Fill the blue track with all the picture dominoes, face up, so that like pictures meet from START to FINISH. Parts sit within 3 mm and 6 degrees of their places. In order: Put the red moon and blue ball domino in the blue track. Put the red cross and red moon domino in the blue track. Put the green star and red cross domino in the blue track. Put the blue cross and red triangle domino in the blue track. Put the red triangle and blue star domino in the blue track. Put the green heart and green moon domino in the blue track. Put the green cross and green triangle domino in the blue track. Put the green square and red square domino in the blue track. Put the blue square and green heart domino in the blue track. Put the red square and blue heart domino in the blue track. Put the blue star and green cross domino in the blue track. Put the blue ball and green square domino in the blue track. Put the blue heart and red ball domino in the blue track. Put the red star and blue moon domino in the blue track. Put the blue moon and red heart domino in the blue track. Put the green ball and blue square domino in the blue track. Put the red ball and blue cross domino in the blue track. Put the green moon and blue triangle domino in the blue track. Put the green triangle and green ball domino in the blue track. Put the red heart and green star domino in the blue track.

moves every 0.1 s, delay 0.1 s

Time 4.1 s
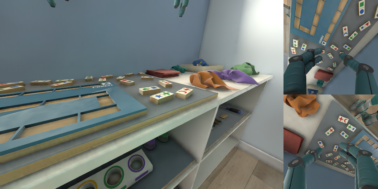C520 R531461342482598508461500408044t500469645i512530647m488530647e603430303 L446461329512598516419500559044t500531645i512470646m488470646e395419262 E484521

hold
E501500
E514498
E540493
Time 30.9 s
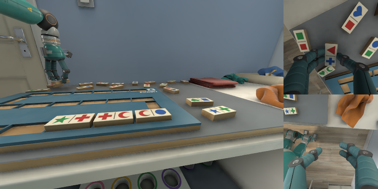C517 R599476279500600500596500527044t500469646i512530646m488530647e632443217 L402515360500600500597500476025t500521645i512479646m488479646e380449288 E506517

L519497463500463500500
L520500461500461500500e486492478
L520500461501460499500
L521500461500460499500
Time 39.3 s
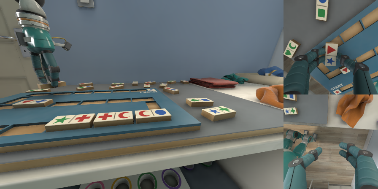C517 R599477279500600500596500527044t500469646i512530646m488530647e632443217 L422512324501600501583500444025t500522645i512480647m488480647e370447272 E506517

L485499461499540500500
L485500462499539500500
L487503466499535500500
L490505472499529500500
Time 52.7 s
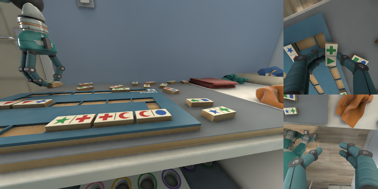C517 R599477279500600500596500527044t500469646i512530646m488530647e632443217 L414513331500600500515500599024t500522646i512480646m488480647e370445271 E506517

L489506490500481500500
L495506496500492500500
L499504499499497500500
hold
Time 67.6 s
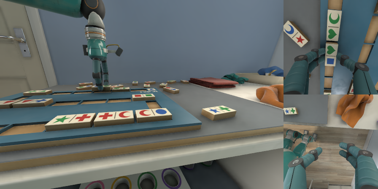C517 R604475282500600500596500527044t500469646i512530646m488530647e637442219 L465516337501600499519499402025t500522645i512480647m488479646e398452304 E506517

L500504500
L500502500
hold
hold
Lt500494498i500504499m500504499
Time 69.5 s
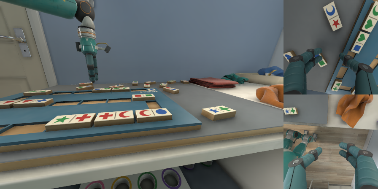C517 R599476279500600500596500527044t500469646i512530646m488530647e632443217 L442512354501600498543498410044t500531646i512470647m488470647e392453299 E506517

L454502549501481501500
L463506541501485501500
L473511530501489502500
L486514517501494501500
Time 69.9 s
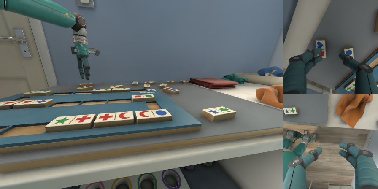C517 R599477279500600500596500527044t500469646i512530646m488530647e632443216 L424513374501600499566498425044t500531646i512470647m488470647e399456304 E506517

L495513507
L499508502
L500503500501500501500
hold
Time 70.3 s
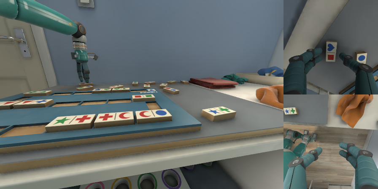C517 R599477279500600500596500527044t500469646i512530646m488530647e632443216 L420518379501600500570499428044t500531646i512470647m488470647e402459306 E506517

hold
L500507500t500495500i500505500m500504500
L500513499m500505500
L500512499t500495500i500505500m500505500
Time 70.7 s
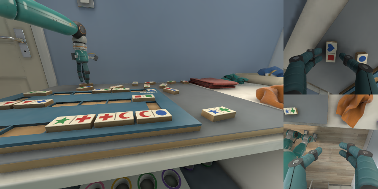C517 R599477279500600500596500527044t500469646i512530646m488530647e632443217 L420519379500600500570500429043t500531646i512470647m488471647e402459306 E506517

L500506500t500495500i500505500m500505500
Lt500495500i500505500m500505500
Lt500495500i500505500m500505500
Lt500495500i500505500m500505500
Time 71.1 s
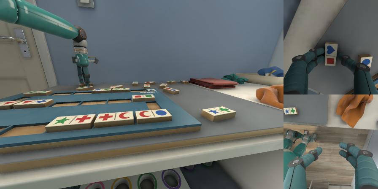C517 R599477279500600500596500527044t500469646i512530646m488530647e632443217 L420523379500600500570500429030t500524646i512477647m488477647e401461306 E506517

L500499500t500499500i500502500m500501500
L500493500t500495498i500503499m500503499
L501486499500499500500t500491497i500506498m500506498
L506479494500493500500t500488496i500509497m500509497
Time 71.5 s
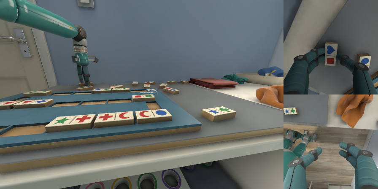C517 R599477279500600500596500527044t500469646i512530646m488530647e632443217 L420521379500600500570500429026t500522646i512479647m488479647e401461306 E506517

L513476486500485500500t500489496
L522482476500475500500t500489496i500509497m500509497
L530491468501465499500e483487488
L534498463501460499500e485488489
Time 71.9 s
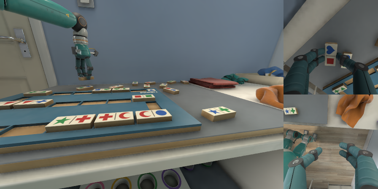C517 R599477279500600500596500527044t500469646i512530646m488530647e632443217 L427513371500600500587500451024t500521645i512479647m488479647e397456303 E506517

L535499462500458499500
L535500462500457500500
L535500462500457499500
L536501461500457499500
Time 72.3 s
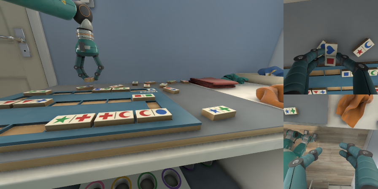C517 R599476279500600500596500527044t500469646i512530646m488530647e632443217 L442512355500600501599500510024t500521645i512479647m488479647e392451299 E506517

L536500461500457499500e503491500
L536500462500458499500
L535500462500457499500
L535500462500457500500
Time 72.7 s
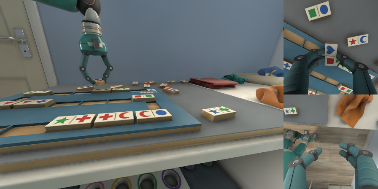C517 R599477279500600500596500527044t500469646i512530646m488530647e632443217 L457512338500600501575499566024t500521645i512479647m488479647e393448299 E506517

L536500462500457499500
L536500462500457499500e519491509
L534500463499458499500e521489509
L530502467499463499500
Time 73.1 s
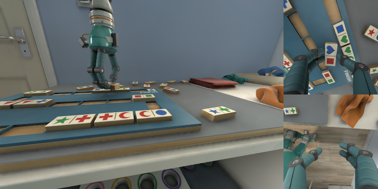C517 R599477279500600500596500527044t500469646i512530646m488530647e632443217 L472512321500600501522499598024t500521645i512479647m488479646e399446302 E506517

L524505473500470500500
L515506484500481500500
L507505493500491499500
L502504498
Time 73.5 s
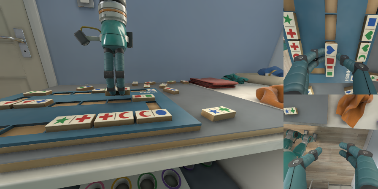C517 R599477279500600500596500527044t500469646i512530646m488530647e632443217 L481514312500600500485500599024t500521645i512479647m488479646e407443306 E506517

hold
L500500500499500500500
hold
hold
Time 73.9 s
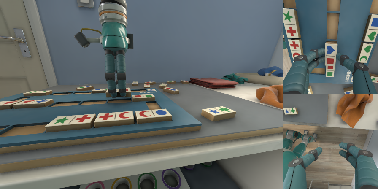C517 R599477279500600500596500527044t500469646i512530646m488530647e632443217 L481515311501600500484500599024t500521645i512479647m488479646e407444306 E506517

L499504501499500499500
L499508502498500498500
L500509502498500499500
L500508500
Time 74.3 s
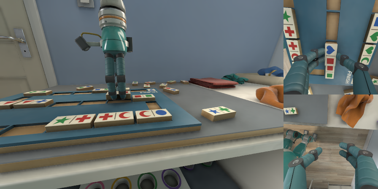C517 R599477279500600500596500527044t500469646i512530646m488530647e632443217 L481517312502600498483503599024t500521645i512479647m488479646e406445306 E506517

L500506499
L500504500
L500502500
hold
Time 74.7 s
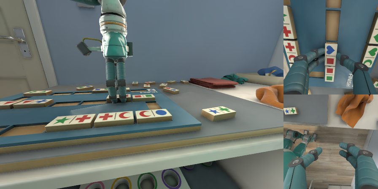C517 R599477279500600500596500527044t500469646i512530646m488530647e632443217 L481519312502600497484503599024t500521645i512479647m488479647e407447306 E506517

L500501500
hold
Lt500492498i500507498m500507498
Lt500497499i500502499m500502499
L500500500t500501500i500499500m500499500
Lt500502500i500498500m500498500
Lt500504500i500497500m500497500
Lt500505500i500496500m500496500
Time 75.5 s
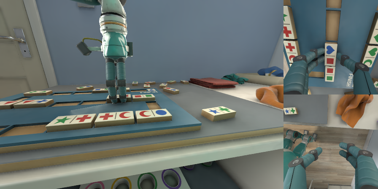C517 R599477279500600500596500527044t500469646i512530646m488530647e632443217 L481519312502600497484503599028t500522645i512477647m488477647e407447306 E506517

L500499500t500509500i500493500m500493500
L500495500t500510500
L502489500t500506500m500496500
L511485498500499500500t500502500
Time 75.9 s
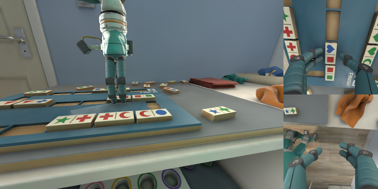C517 R599477279500600500596500527044t500469646i512530646m488530647e632443217 L481518312502600497484503599043t500532645i512471647m488471647e407446306 E506517

L522484494t500499500
L536489491500498500500e535489509
L548496488501497500500
L555499487501497501500
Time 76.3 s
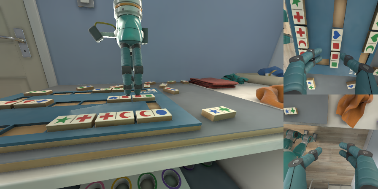C517 R599477279500600500596500527044t500469646i512530646m488530647e632443217 L493512309502600497481503598045t500532645i512470647m488470647e415443308 E506517

L556500486501497501500
L556500486501497500500
L556500486501497500500
L556500486501497500500
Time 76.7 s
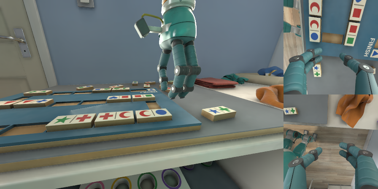C517 R599476279500600500596500527044t500469646i512530646m488530647e632443217 L517512303500600499477501597044t500532645i512470647m488470647e440442312 E506517

L553501486501497500500e553500490
L543505489501497500500e544501489
L531511492
L517513496501499499500
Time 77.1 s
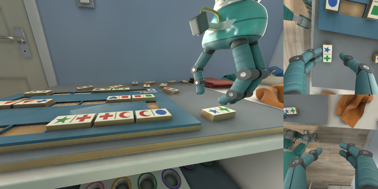C517 R599477279500600500596500527044t500469646i512530646m488530647e632443217 L537514297499600499473500596044t500532645i512470647m488470647e463443308 E506517

L506512499
L501507500
hold
hold
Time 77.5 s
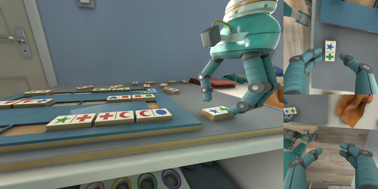C517 R599477279500600500596500527044t500469646i512530646m488530647e632443217 L540518297500600500472500596044t500532645i512470647m488470647e468445307 E506517

hold
L499507500t500496500i500505500m500505500
L499513499t500495500
L499512499i500506500m500505500
L500507500t500495500i500506500m500505500
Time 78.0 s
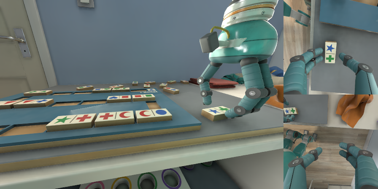C517 R599477279500600500596500527044t500469646i512530646m488530647e632443217 L540521296500600500472500596039t500529645i512473647m488473647e468447308 E506517

L500503500t500495500i500506500m500505500
Li500506500m500505500
Lt500495500i500506500m500505500
L500499500t500501500i500501500m500505500
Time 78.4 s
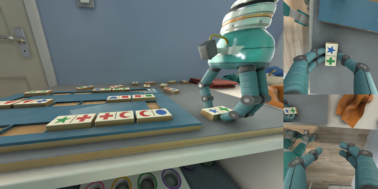C517 R599477279500600500596500527044t500469646i512530646m488530647e632443217 L540523296500600500472500596028t500524645i512479647m488478647e468448308 E506517

L500493500t500498499i500502499m500502499
L498485500500499500500t500494498i500505498m500504498
L488478502500496500500t500488496i500508497m500506497
L476477503500492500500t500488496i500508497m500507497
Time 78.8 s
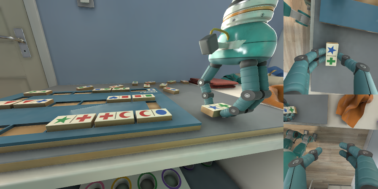C517 R599477279500600500596500527044t500469646i512530646m488530647e632443217 L540519296500600500472500596026t500524645i512480647m488480647e467446308 E506517

L458484505500487500500
L443492507500482500500
L434497509499480500500t500490497
L432499509499479500500
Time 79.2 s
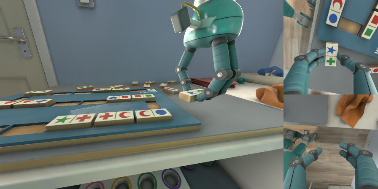C517 R599477279500600500596500527044t500469646i512530646m488530647e632443217 L523512298500600501455500589025t500522645i512481646m488480646e450440311 E506517

L432500508499479501500e433492494
L432500508500479501500e433492487
L432500508500478501500
L432500508499478500500
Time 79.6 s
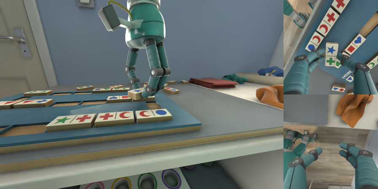C517 R599477279500600500596500527044t500469646i512530646m488530647e632443216 L494512302500600500429500571025t500522645i512481646m488480646e421437308 E506517

L432500509499479500500
L432500509500479501500
L432500508500479501500e442505456
L432500508500479501500e448505451
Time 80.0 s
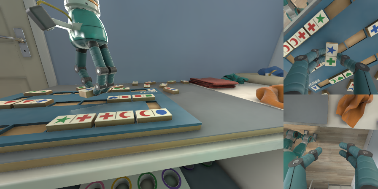C517 R599476279500600500596500527044t500469646i512530646m488530647e632443217 L465512306501600500411501545025t500522645i512481646m488480646e392439295 E506517

L432500509500479501500e453508448
L432500509500479501500e461510448
L432500508500479501500
L434500508500479501500
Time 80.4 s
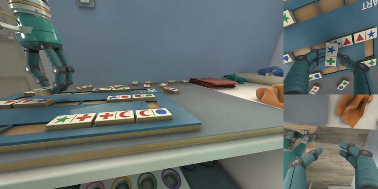C517 R599476279500600500596500527044t500469646i512530646m488530647e632443217 L435512310500600500401500515025t500522645i512481646m488480646e371442272 E506517

L441503507500481501500
L452505506500485501500
L471506504500491501500
L488505502500496500500
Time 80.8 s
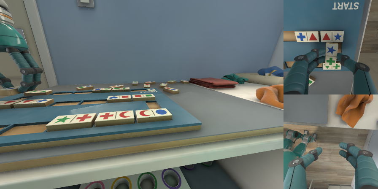C517 R599476279500600500596500527044t500469646i512530646m488530647e632443217 L410513313500600500401500487025t500522645i512481646m488480646e363446255 E506517

L497503501
hold
L500500500
hold
L500501500
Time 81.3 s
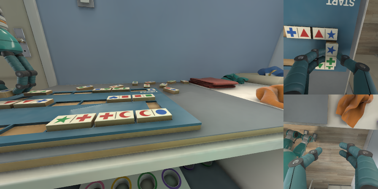C517 R599476279500600500596500527044t500469646i512530646m488530647e632443217 L407515313500600500401500484025t500522645i512481646m488480646e363446254 E506517

L501504500499499501500
L501507500
L501508501499499500500
L501508500
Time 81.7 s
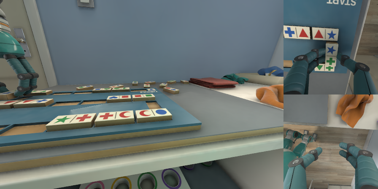C517 R599476279500600500596500527044t500469646i512530646m488530647e632443217 L407517313499600499402499483025t500522645i512481646m488480646e363446255 E506517

L500506500
L500504500
hold
hold
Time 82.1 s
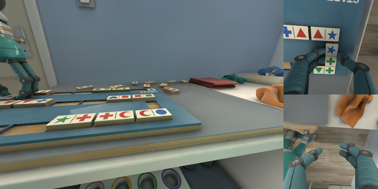C517 R599476279500600500596500527044t500469646i512530646m488530647e632443217 L407519313500600498402500482025t500522645i512481646m488480646e363447256 E506517

L500500500
hold
Lt500492498i500506498m500505499
L500501500t500497500i500502500m500502500
Lt500501500i500499500m500499500
Lt500502500i500498500m500498500
Lt500503499i500496500m500496500
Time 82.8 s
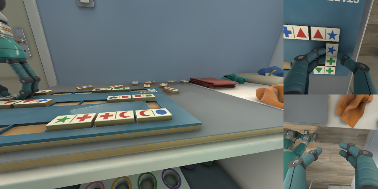C517 R599476279500600500596500527044t500469646i512530646m488530647e632443217 L407519313500600499402500482026t500524646i512480646m488480646e363447256 E506517

L500500500t500504499i500495500m500495500
L500499500t500507500i500489501m500490501
L500494500t500505501i500489501m500490501
L501488502i500494500m500494500
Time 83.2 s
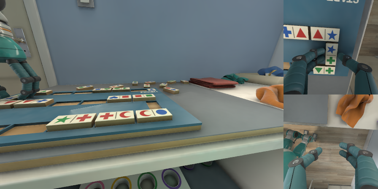C517 R599476279500600500596500527044t500469646i512530646m488530647e632443217 L407519313500600498402500482036t500528645i512476646m488475646e363447256 E506517

L506484510500505500500m500498500
L511484520500511500500
L519490533500518500500
L525496544500523500500e522493546
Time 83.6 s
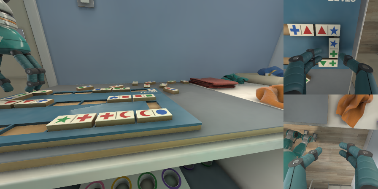C517 R599476279500600500596500527044t500469646i512530646m488530647e632443217 L410513317500600498401500490045t500531646i512470646m488469646e364446259 E506517

L528500549500526500500e528493550
L529500551501527500500e530497547
L529501550501527500500e532501544
L528501548501526500500e534502540
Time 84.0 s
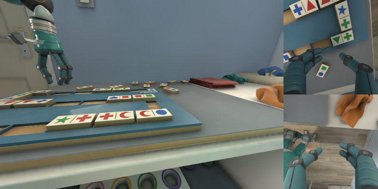C517 R599476279500600500596500527044t500469646i512530646m488530647e632443217 L421512337500600499404500527044t500531646i512470646m488470646e375444280 E506517

L522506539501522500500e530503532
L516511528501516500500
L508513515501509500500
L503512506
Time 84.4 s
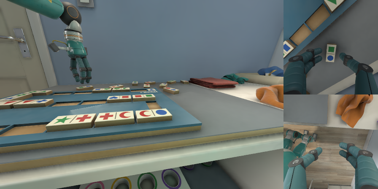C517 R599476279500600500596500527044t500469646i512530646m488530647e632443217 L431515354500600499417500556044t500531646i512470646m488470646e388445294 E506517

L500508501
hold
hold
hold
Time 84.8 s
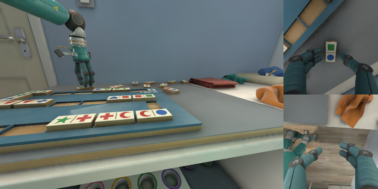C517 R599477279500600500596500527044t500469646i512530646m488530647e632443217 L432518356500600500419500558044t500531646i512470646m488470646e389447296 E506517

L500506500t500494500i500505500m500505500
L500512500
L499512500t500494500
L499507500t500494500i500505500m500505500
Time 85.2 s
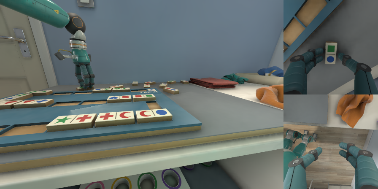C517 R599477279500600500596500527044t500469646i512530646m488530647e632443217 L432521356500600500419500558036t500527646i512473646m488473646e389448296 E506517

Lt500494500i500505500m500505500
Lt500494500
Lt500494500i500505500m500505500
L500499500t500497499i500501500m500501500
L500493500t500494498i500504499m500504499
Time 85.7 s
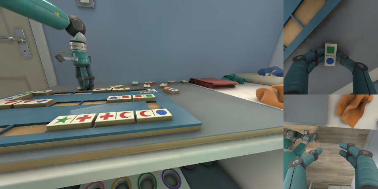C517 R599477279500600500596500527044t500469646i512530646m488530647e632443217 L432522356500600500419500558027t500521646i512477647m488477647e389448296 E506517

L502485499500501500500t500490496i500507498m500507498
L508479495500506500500t500489495i500509497m500509497
L515477489500513500500t500488496i500510497m500510497
L526483481499524500500
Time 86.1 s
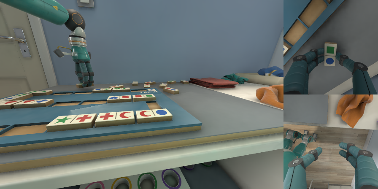C517 R599477279500600500596500527044t500469646i512530646m488530647e632443217 L433517355500600500421500561025t500520645i512478647m488478647e389446295 E506517

L535492475499533500500
L541498471499537500500e507496504
L542499470500538499500e510496506
L542500469499539499500e513496508
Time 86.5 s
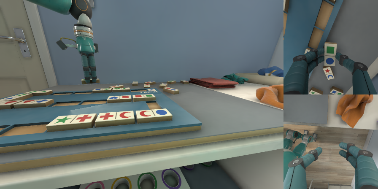C517 R599477279500600500596500527044t500469646i512530646m488530647e632443217 L447512345500600500454500589024t500520645i512478647m488478647e391444296 E506517

L542500469499539500500e516496510
L542500470500539500500
L542500470500539500500
L541500470499539500500
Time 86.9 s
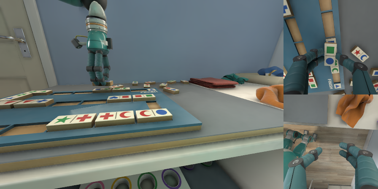C517 R599476279500600500596500527044t500469646i512530646m488530647e632443217 L465512332500600501511499599024t500520645i512478647m488478647e397442300 E506517

L542500470499539500500
L542500469499538500500e530497513
L542500469499538500500
L541500470500539500500
